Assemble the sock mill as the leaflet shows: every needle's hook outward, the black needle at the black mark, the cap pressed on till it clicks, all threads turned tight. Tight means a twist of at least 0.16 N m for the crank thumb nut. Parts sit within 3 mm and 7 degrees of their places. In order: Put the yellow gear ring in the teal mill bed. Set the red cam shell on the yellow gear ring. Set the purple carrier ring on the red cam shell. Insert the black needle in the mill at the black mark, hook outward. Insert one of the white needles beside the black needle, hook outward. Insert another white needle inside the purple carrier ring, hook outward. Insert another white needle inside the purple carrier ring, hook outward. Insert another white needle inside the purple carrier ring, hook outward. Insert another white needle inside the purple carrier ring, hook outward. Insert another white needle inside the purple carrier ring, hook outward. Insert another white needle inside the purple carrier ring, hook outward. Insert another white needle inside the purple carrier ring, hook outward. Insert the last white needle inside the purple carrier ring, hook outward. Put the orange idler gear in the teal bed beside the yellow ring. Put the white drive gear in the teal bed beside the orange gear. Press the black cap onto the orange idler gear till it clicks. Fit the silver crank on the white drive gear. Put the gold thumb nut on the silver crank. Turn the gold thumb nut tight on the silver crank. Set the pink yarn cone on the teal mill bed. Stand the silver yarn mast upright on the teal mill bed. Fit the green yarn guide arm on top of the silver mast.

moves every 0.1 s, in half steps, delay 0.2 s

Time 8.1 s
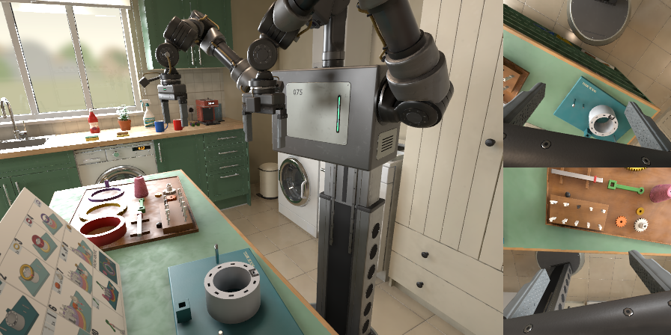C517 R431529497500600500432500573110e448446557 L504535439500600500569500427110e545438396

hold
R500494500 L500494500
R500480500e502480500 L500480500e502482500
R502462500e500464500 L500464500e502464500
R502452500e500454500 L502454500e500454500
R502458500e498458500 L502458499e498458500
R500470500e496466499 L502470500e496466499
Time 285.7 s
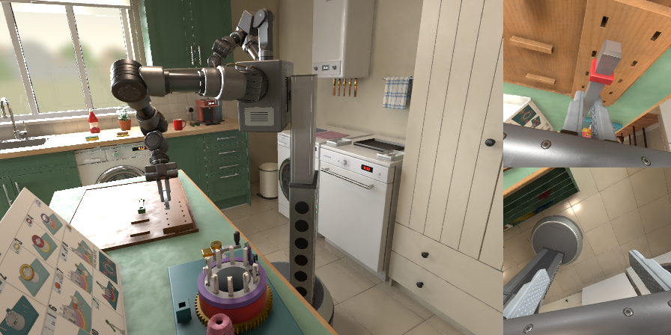C517 R450528653500600500474500596110e486436701 L418593483520582446593500536011e404492481

B500500505
B500500515
B500500527
B500500537
R499500496 L501500496 B500500546
R499500496 B500500555
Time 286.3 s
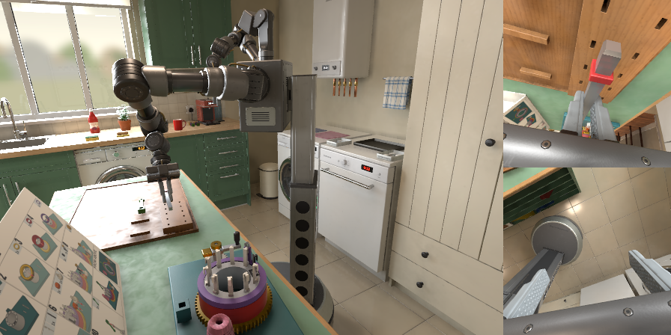C517 R447528650500600500470500595110e481436699 L422593479522582447592500539011e408492476

L502500499 B500500562
L502500499 B500500569
B500500575
R500498498 B500500578
B500500580
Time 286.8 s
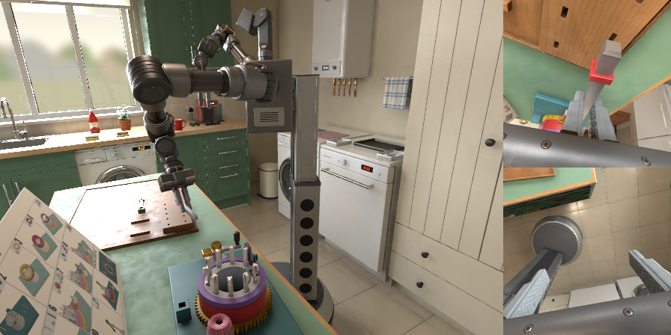C517 R432528632500600500450500587110e456436687 L445593459533582453581500558011e431492453

B500500579
B500500579
B500500577
B500500573
B500500567
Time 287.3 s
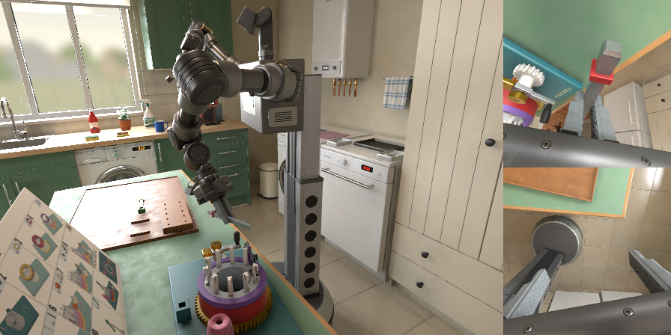C517 R420528602500600500427500568110e426436661 L482593440545582465561500579011e471492431

B500500561
B500500553
B500500544
B500500534
R499500504 L498498501 B500500525
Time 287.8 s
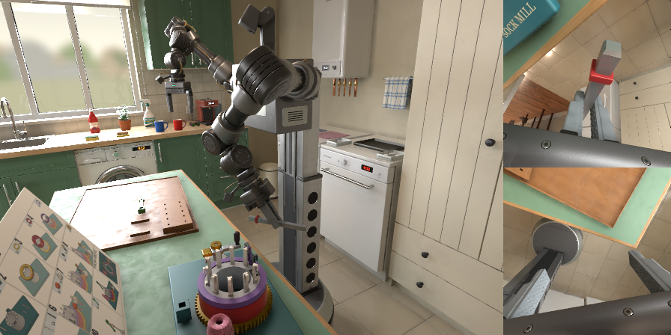C517 R416527575500600500413500549110e408436635 L516593434552582477540500592011e507492422

B500500514
R499500504 L496498501
hold
hold
hold
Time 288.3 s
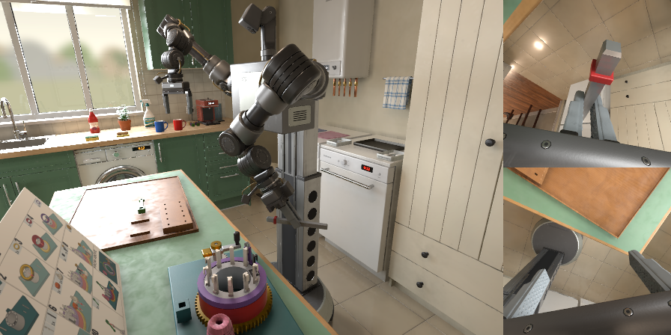C517 R417527567500600500409500542110e403436625 L527593434554582481532500595011e519491421

hold
hold
L483484484486488505500
L465468467473476510500e483464510
L444450448459464517500e471440518
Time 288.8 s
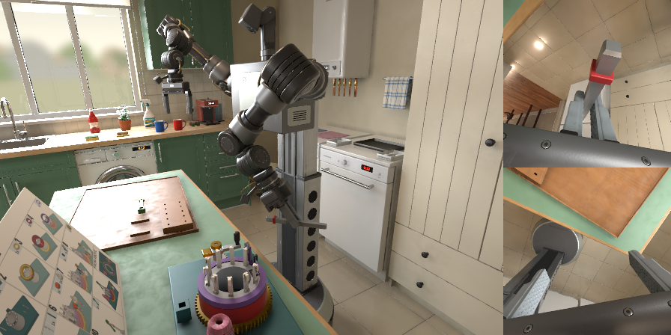C517 R416527567500600500409500542110e403436626 L526593434554582481533500595011e519491421

L434440439450456521500e468436521
L428430432445452526500e464430529
L426430429444452530500e468436530
L427430427445452532500e475446527
L429432428447452535500e478462522
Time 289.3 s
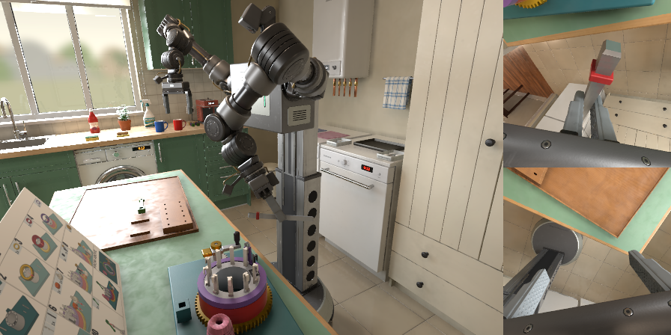C517 R416528567500600500409500542110e403436626 L513581421549581469500536593011e513479425

L427434427448452537500e478468522
L424438429448452539500e471470526
L426444429450454539500e467480525
L426448429451456542500e468490521
L426456429453458544500
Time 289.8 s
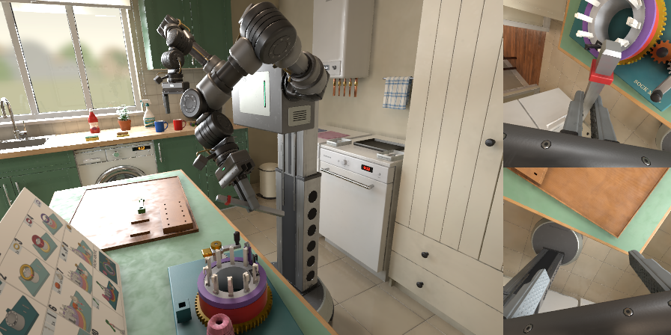C517 R416528567500600500409500542110e403436626 L494564403542577452450564558011e507468432

L428466430452458546500
L426478429453458551500
L426492429453460551500
L424514429455462553500
L426538431457464553500
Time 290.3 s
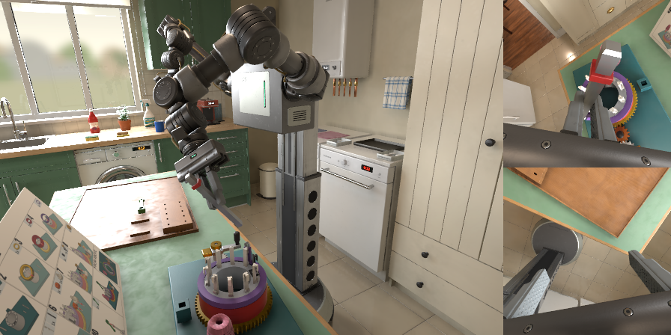C517 R416527567500600500409500542110e403436626 L476554385535569437414550507011e498470436

L436570442464470549500e455604510
L449592453470478540500e466626504
L470598470480488524500e481620504
L489586485491494512500e495598503
L497554495
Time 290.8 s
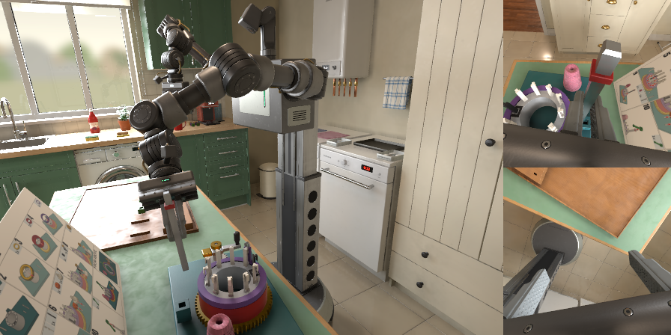C517 R416528567500600500409500542110e403436626 L459565370528559425405506469011e487491439

L502520500
hold
hold
hold
hold
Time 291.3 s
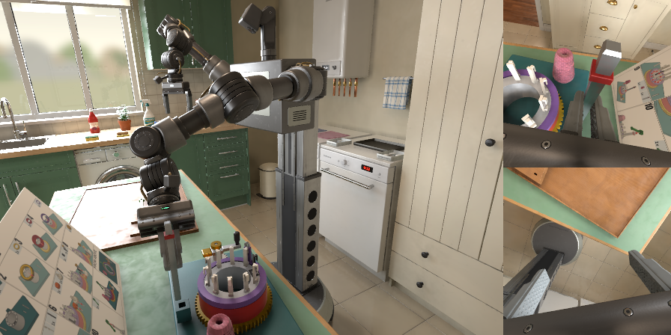C517 R416527567500600500409500542110e403436626 L457576368527558423406499467011e486504440

hold
hold
L502500500
hold
L502500500
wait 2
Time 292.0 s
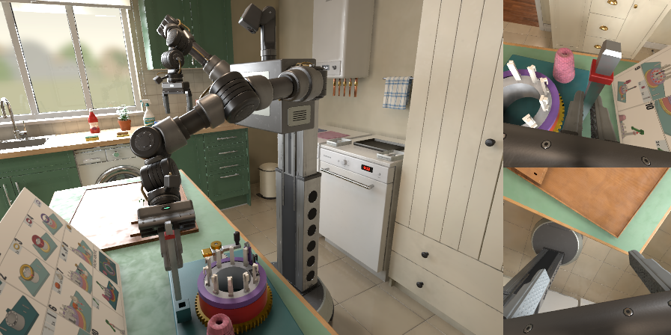C517 R416527567500600500409500542110e403436626 L458576368527558423406500467011e486504440

L502500500
L504502499498500500500
L506506499
L508508500
L506510499500498500500
L504510499
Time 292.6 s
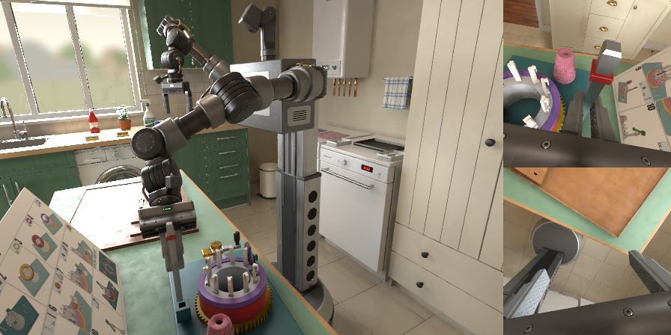C517 R416527567500600500409500542110e403436626 L458577368527557422406500467011e486504439

L500510500
L500510500
L500512502
L502512500
L502512500
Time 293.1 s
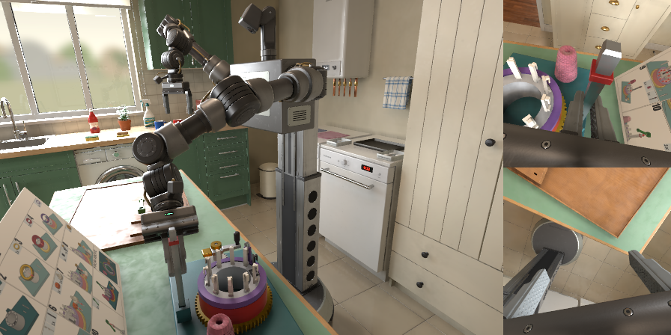C517 R416527567500600500409500542110e403436626 L459580368528557423406500466011e486507440

L500512500e507514497
L500512500
L500512500
L500512500
L500510502
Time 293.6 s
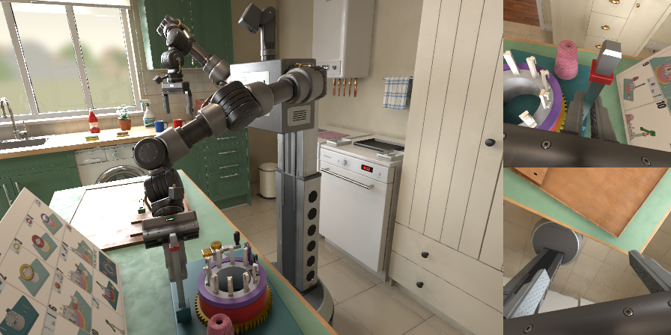C517 R416527567500600500409500542110e403436626 L459583368528557423406500466011e487510440

L500510502
L500512500
L500512500
L500508500
hold
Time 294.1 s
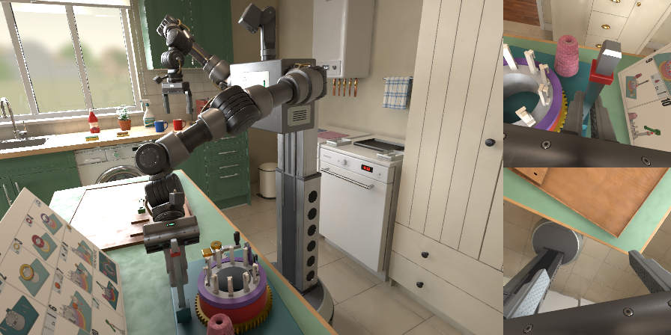C517 R416528567500600500409500542110e403436626 L459586368528557423406500466011e486513441

hold
L501500502500500500517
hold
hold
L500498500
L500496500
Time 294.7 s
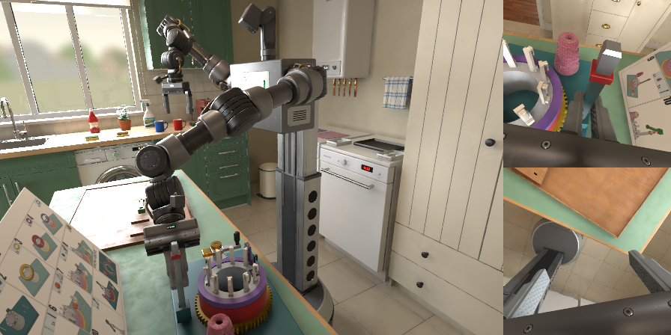C517 R416528567500600500409500542110e403436626 L459587368528557423406500466018e486514441

L500478500
L500454500
L500424498
L502404500
L502394500
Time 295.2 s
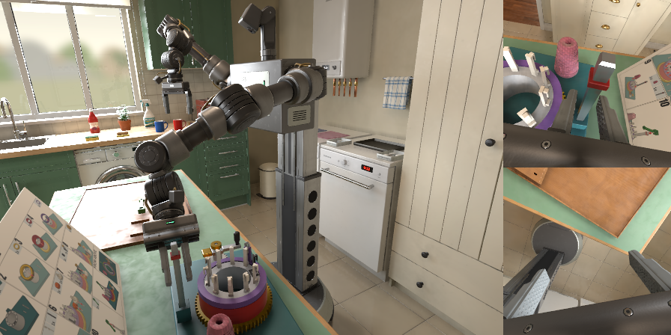C517 R416528567500600500409500542110e403436626 L459583368528557423406500466028e487510440

L502394500500500502512
L500412502502494509500
L500434502504486517500e508444500
L500464500505488514500
L500484500503494507500
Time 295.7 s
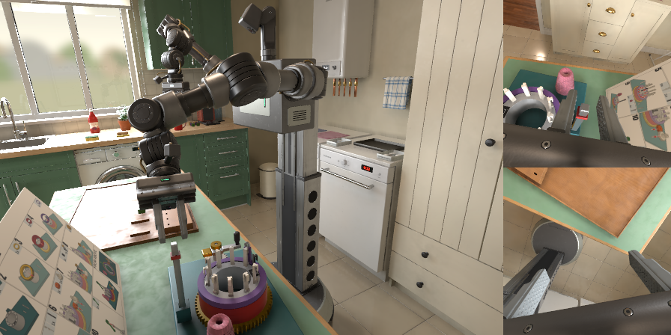C517 R416527567500600500409500542110e403436626 L459559368527558423406497465035e492492435

hold
hold
hold
hold
hold
B500500497
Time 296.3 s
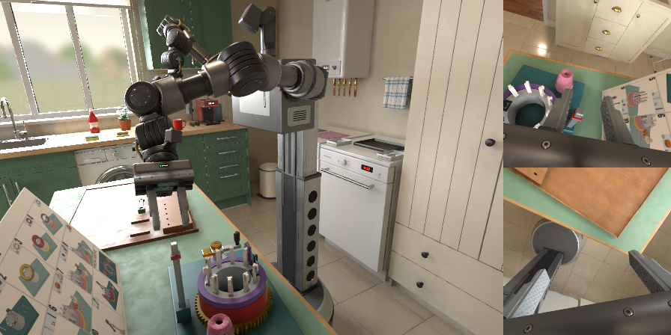C517 R416527567500600500409500542110e403436626 L459554368527561426409492460040e492488435

B500500486
B500500468
R499500504 L495498503 B500500451
L492496506 B500500440
L494496509 B500500434
R499500506 B500500433
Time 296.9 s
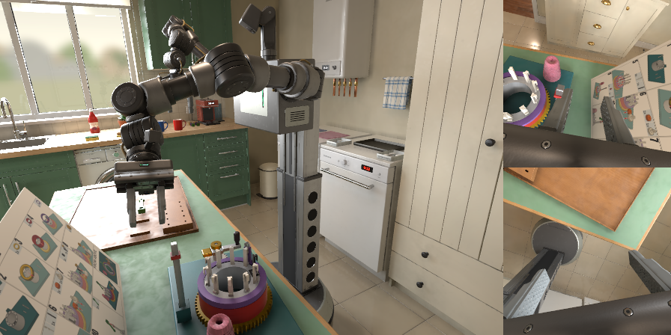C517 R417527576500600500413500549110e408436636 L442555373521562424406492468040e481488439

B500500438
L503500497 B500500448
B500500461
R501500496 L503502495 B500500479
R501500494
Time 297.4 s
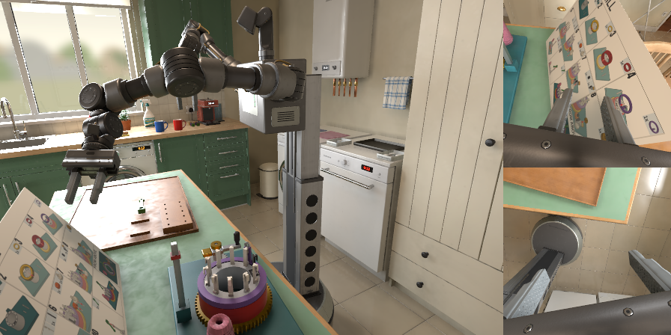C517 R419528602500600500427500568110e426436661 L398554399503561421401492490040e450488453

L506502493
R501498494
hold
hold
hold
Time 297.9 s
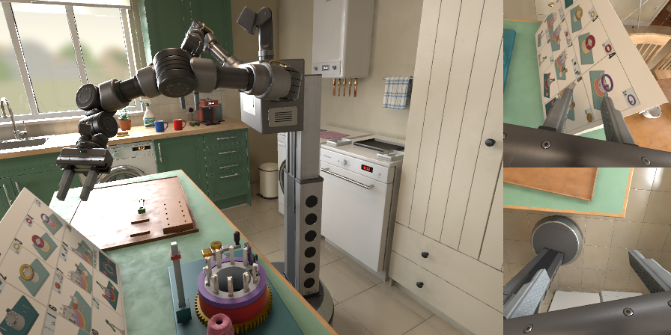C517 R421527605500600500429500571110e429436665 L392554403500561421401492494040e446488455

hold
hold
L500500498
hold
hold
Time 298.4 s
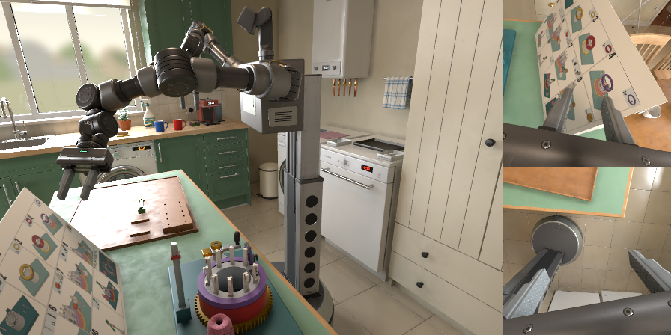C517 R421528605500600500429500571110e429436665 L392554403500561421401492494040e446488455

L501508523506492508500
L500520545512484517500e493492513
L498534569521474525500e486490523
L496540585525464533500e483494527
L497546600529456534500e482498531
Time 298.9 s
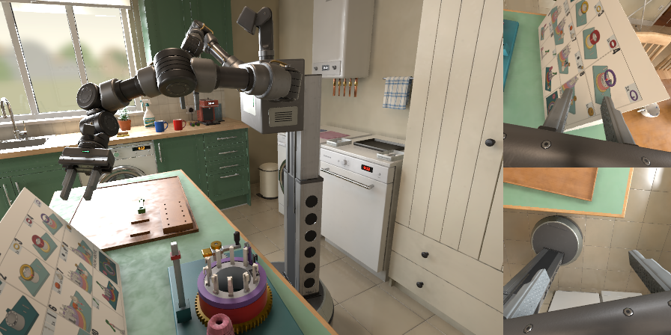C517 R421527605500600500429500571110e429436665 L392556407501565424402487488040e446487456

L497548608531452534500e481504528
L499550611531448532500e483508527
L499550609530446530500e486508525
L497550610529444527500e484506531
L497548610529444523500e484500533
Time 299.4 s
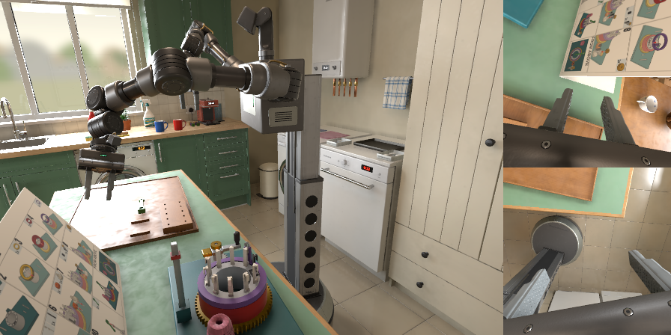C517 R421528605500600500429500571110e429436665 L391567432505581442420468449040e442487463

L496548612530442519500e484510531
L496546612529440517500e485516529
L496548612527438515500e485528527
L498548613526438510500e489530520
L497546610527436508500e490532524
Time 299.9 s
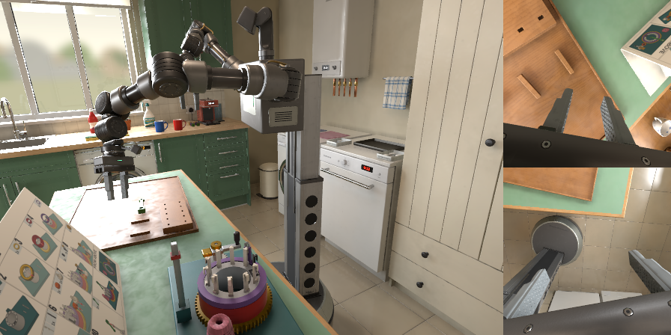C517 R421527605500600500429500571110e429436665 L391579459510594467461473412040e438489471

L497546608526438504500e491542522
L495538601522442501500e488544524
L500538588519450498500e491544520
L498528569515460497500
L499520549511472496500
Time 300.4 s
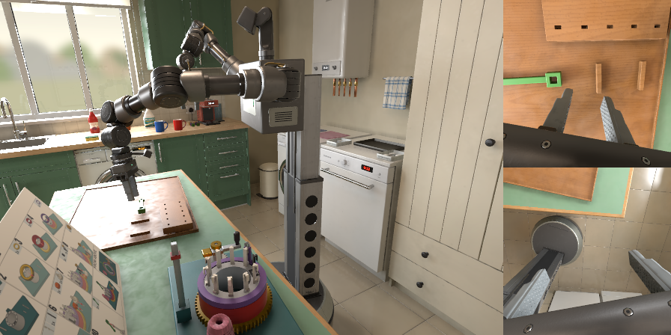C517 R421528605500600500429500571110e429436665 L390591487515599495514492401040e435499477

L500510527507484497500
hold
L500500500
hold
hold
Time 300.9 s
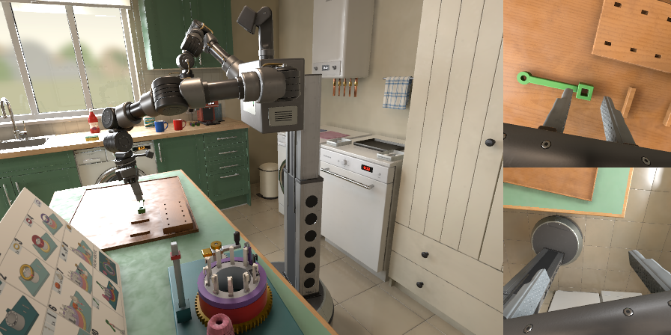C517 R421528605500600500429500571110e428435664 L390595498517598506536500407040e434504481

hold
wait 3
L496522501
L494546501
L496560501
L496552501500502502460
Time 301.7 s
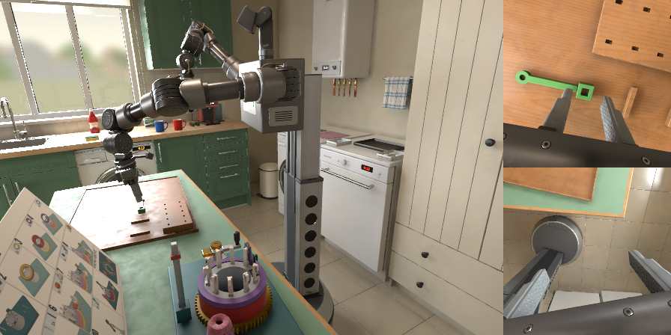C517 R421527605500600500429500571110e428435664 L389598498517598506535500406040e434505482

L498534500
hold
L500500500
hold
hold
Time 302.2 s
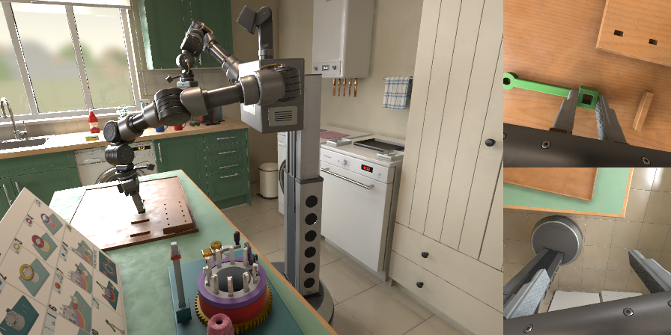C517 R421527605500600500429500571110e428435664 L388607498516599506534500406025e433513487

hold
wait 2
L500480500
L500460500500502500500
L500448500500508500500
L502452500500512500500
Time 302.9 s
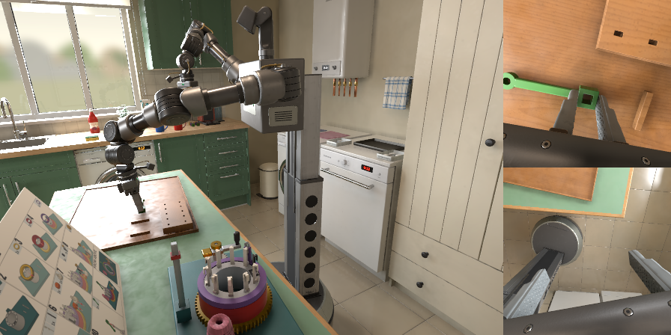C517 R421527605500600500429500571110e428435664 L389606498516599506535500406025e433512486

L500468500500510502500
hold
hold
hold
B500500505
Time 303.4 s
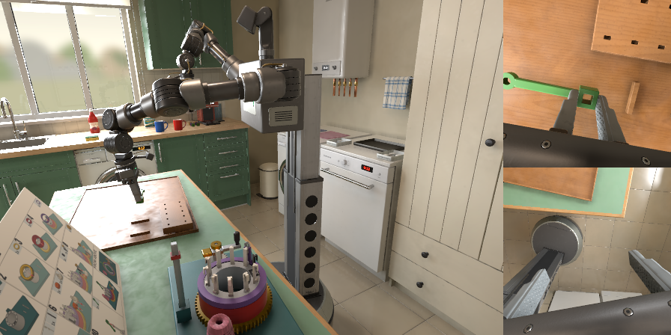C517 R421527605500600500429500571110e428435664 L388597498515599504528500404025e433505483

B500500517
B500500531
L501500494 B500500534
B500500524
hold
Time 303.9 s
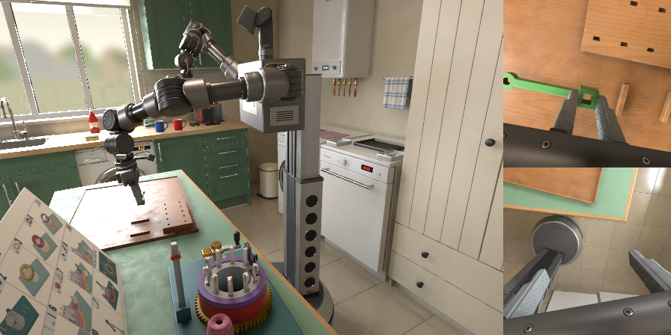C517 R419528601500600499426500567110e424435660 L392597492515599505533500405025e438505479

L501498506
hold
hold
hold
hold
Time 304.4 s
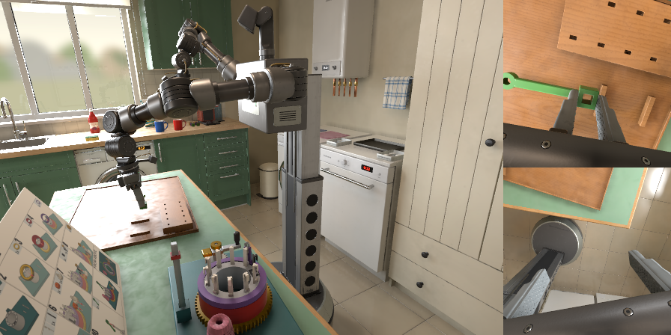C517 R418528596500600500423500564110e421435655 L396597486515599506537500407025e442505475

hold
hold
hold
hold
hold
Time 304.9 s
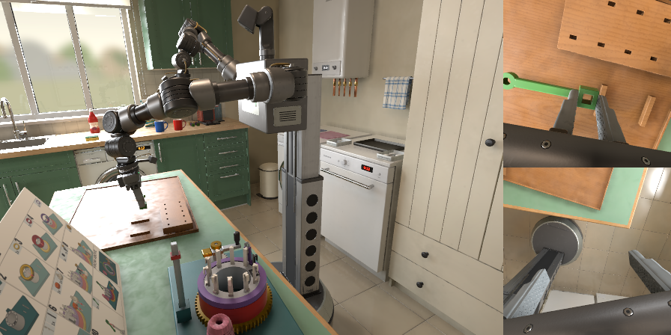C517 R418527596500600500423500564110e421435656 L396597486515599506537500407025e442505475

L511492480500508502500
L522484460500516502500e519470453
L534474436501524502500e527456430
L544468420501530502500e539454421
L552462403501536504500e552450410
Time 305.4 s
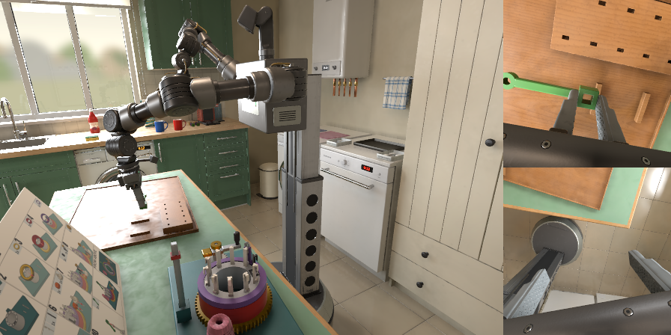C517 R418528596500600500423500564110e421435656 L397595483514599505532500405025e444503470

L558460394499540504500
L561458389500544502500
L561456389500544502500
L561456391500544502500
L558458392498542501500
